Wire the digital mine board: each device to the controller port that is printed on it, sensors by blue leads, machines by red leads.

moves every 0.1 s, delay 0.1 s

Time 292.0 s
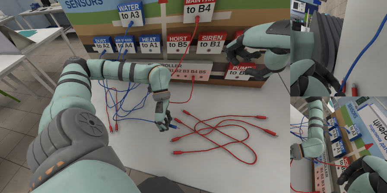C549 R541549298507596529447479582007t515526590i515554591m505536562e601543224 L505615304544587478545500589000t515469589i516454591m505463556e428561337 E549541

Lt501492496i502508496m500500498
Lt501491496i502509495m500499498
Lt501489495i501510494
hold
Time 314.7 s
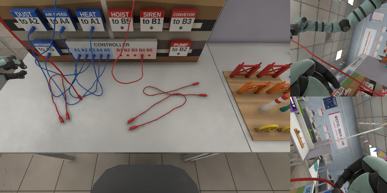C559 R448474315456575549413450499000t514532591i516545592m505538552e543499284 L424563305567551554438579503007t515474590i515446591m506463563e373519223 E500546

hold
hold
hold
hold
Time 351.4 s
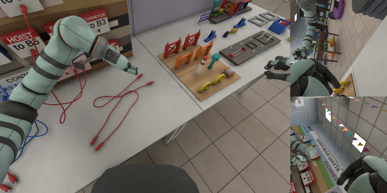C559 R577563305433551554439421497007t515526591i515553592m505536562e635563213 L489589328540585533421513560007t515474590i515446591m506463563e409585284 E500546

L500537541506505507500
L496539535504503505500
L495534522
L495527510502500501500
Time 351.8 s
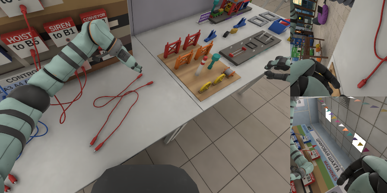C559 R577563304433551554439421497007t515526591i515553592m505536562e635563212 L490606347535587536426502567007t515474590i515446591m506463563e419580291 E500546

L497515503
hold
hold
hold
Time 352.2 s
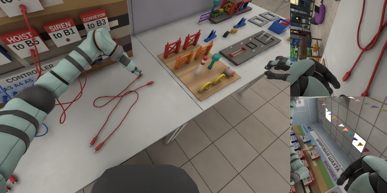C559 R577563304433551554439421497007t515526591i515553592m505536562e635563212 L489614350534587537426500568007t515474590i515446591m506463563e421582290 E500546

L502512502500498500500
L505524505500497500500
L504525504500498500500
L502521502
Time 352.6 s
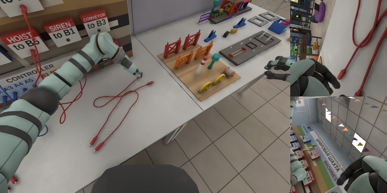C559 R577563304433550554439421497007t515526591i515553592m505536562e635563213 L491620351533587537425500566007t515474590i515446591m506463563e423584290 E500546

L501516500501499500500
L500511499
L499505499
hold
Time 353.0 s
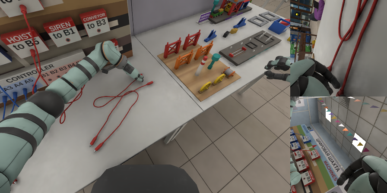C559 R577563304433550554439421497007t515526591i515553592m505536562e635563213 L492628352533586538424500565007t515474590i515446591m506463563e426586289 E500546

L499501499t500498501i500502501
Lt500495501i500504501
hold
Li501505500
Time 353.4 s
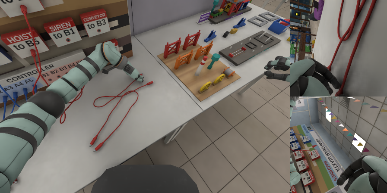C559 R577563305433550554439421497007t515526591i515553592m505536562e634563213 L492628352533586538424500565005t514472590i515447591m506463563e426587290 E500546

Li501505500
Lt501503500i500501500
Lt501498498i501504498m500500499
Lt501494496i501507496m500500497
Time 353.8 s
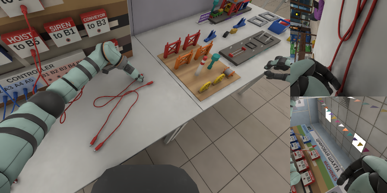C559 R577563305433550554439421497007t515526591i515553592m505536562e634563213 L492628352533586538424500565002t514471590i515450591m506463563e426587290 E500546

L498500499t502490495i502510495
L498492499m500500497
L498481499t502490495i502510495m500500497
L499469499500500500500t501491495i501509496
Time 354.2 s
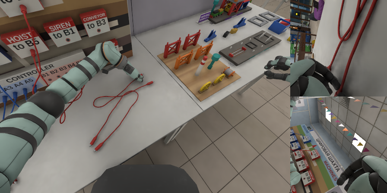C559 R577563304433551554439421497007t515526591i515553592m505536562e634563213 L492627352532587538424500565001t515470590i516451591m506463560e425586289 E500546

L500462498t500494497i500505498m500500497e497488506
L499463498t500495498i500504499e498488505
L499470499i500503499m500500497e499488505
L499482499
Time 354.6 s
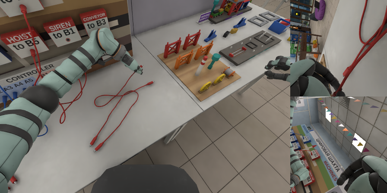C559 R577563304433550554439421497007t515526591i515553592m505536562e635563213 L492613352532587538424500565000t515468589i516454590m506463556e423581291 E500546

L499494499t501496499m500500498
Lm500499498
hold
L499495499i501504498
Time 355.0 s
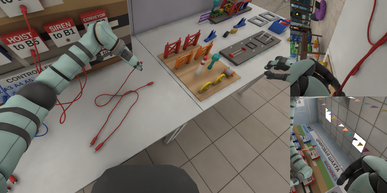C559 R577563304433550554439421497007t515526591i515553592m505536562e635563213 L492609352532587538424500565000t515468590i516453591m506463553e422579292 E500546

L497482497499497499500
L494467494498493497500
L492455493498491496500
L491448492497490496500t501495498i501505498
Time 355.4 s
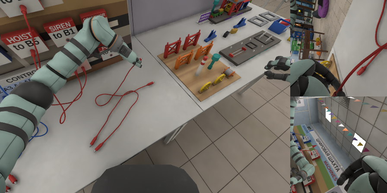C559 R577563304433550554439421497007t515526591i515553592m505536562e634563212 L490601351532587539420502561000t515468590i516454591m506462553e419578292 E500546

L491446492497489496500t501494497i501506497
L491446492498489496500t501493497i501507497e491488502
L491446492498488495500t501492496i501508496e494487502
L491446493497488495500t501491495i501509495e494484503
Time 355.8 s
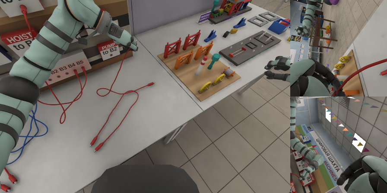C559 R577563304433550554439421497007t515526591i515553592m505536562e635562213 L486575347530586541411510544000t515468590i516454591m506462553e413571292 E500546

L492446493498487495500t501489494i501510494e496482503
L493446494498486494500i501510494
L493445494498485493500
L493447494499485493500
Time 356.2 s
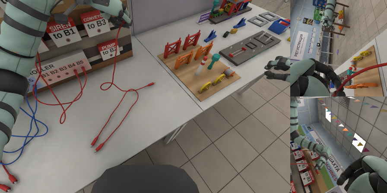C559 R577563305433550554439421497007t515526591i515553592m505536562e635563213 L483551345528585544405519524000t515467590i516454591m506462553e411562294 E500546

L493446494499484493500
L493445494499484493500
L493446493500485493500
L493446493501485493500e504472503
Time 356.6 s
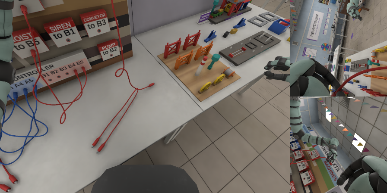C559 R577563305433550554439421497007t515526591i515553592m505536562e635563213 L481530343526583549404528503000t514467590i516454591m506462553e410553295 E500546

L493445493501484493500
L493445493502484493500
L493446494502484493500
L494446494502484494500
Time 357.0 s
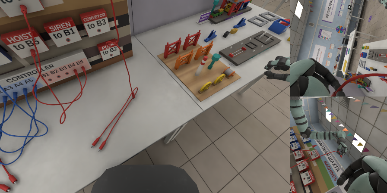C559 R577563304433550554439421497007t515526591i515553592m505536562e635563213 L478506341522580556410538480000t514468590i516454591m506462553e412539295 E500546

L496446493503485494500
L499447494503485494500
L510459497503488495500
L522472499503493497500
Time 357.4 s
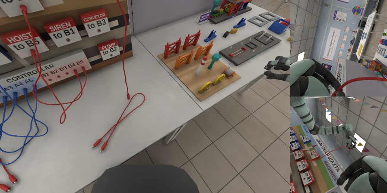C559 R577563305433550554439421497007t515526591i515553592m505536562e635563213 L477480339514577563422548459000t514467590i516454591m506462553e418517292 E500546

L524483501502497499500
L520491501501498499500
L510496500
Lt502491495i502508495
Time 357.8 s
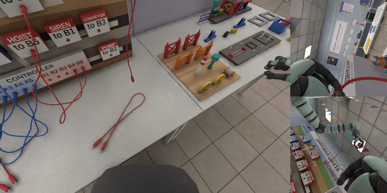C559 R577563305433550554439421497007t515526591i515553592m505536562e634563213 L486474340512575565425550456000t514467590i516454591m506462553e424513292 E500546

L498499498t501494498i501505498
Lt501496498i501504498
hold
Lt501495498
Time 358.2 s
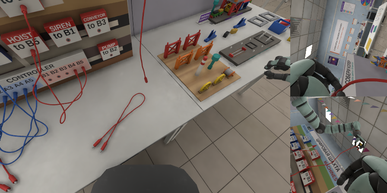C559 R577563305433551554439421497007t515526591i515553592m505536562e635563213 L487474340512575565425550456000t514468590i516454591m506462553e425513292 E500546

hold
hold
hold
hold
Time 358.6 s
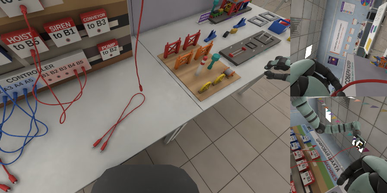C559 R577563305433550554439421497007t515526591i515553592m505536562e634563213 L487474340512575565425550456000t514468590i516454591m506462553e425513292 E500546

hold
hold
hold
hold
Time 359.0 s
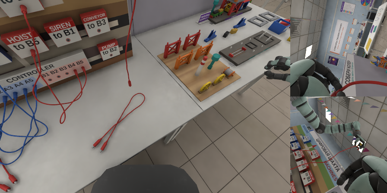C559 R577563305433550554439421497007t515526591i515553592m505536562e635563213 L487474340512575565425550456000t514468590i516454591m506462553e425513292 E500546

hold
hold
hold
hold
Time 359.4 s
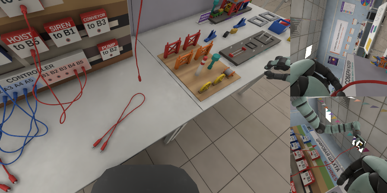C559 R577563305433550554439421497007t515526591i515553592m505536562e635563213 L487474340512575565425550456000t514468590i516454591m506462553e425513292 E500546

hold
hold
hold
hold
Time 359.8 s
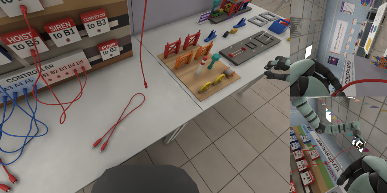C559 R577563305433550554439421497007t515526591i515553592m505536562e635563213 L487474340512575565425550456000t514468590i516454591m506462553e425513292 E500546

hold
hold
hold
hold
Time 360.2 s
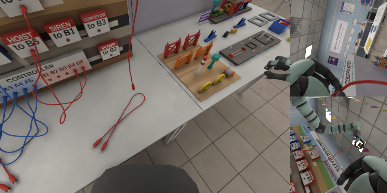C559 R577563305433550554439421497007t515526591i515553592m505536562e635563213 L487474340512575565425550456000t514468590i516454591m506462553e425513292 E500546

hold
hold
hold
hold
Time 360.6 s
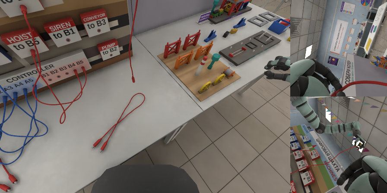C559 R577563305433550554439421497007t515526591i515553592m505536562e635563213 L487474340512575565425550456000t514468590i516454591m506462553e425513292 E500546

hold
hold
hold
hold
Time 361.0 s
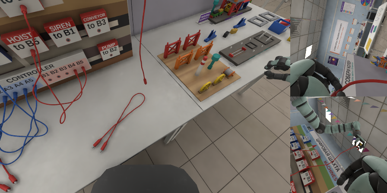C559 R577563305433550554439421497007t515526591i515553592m505536562e635563213 L487474340512575565425550456000t514468590i516454591m506462553e425513292 E500546

hold
hold
hold
hold
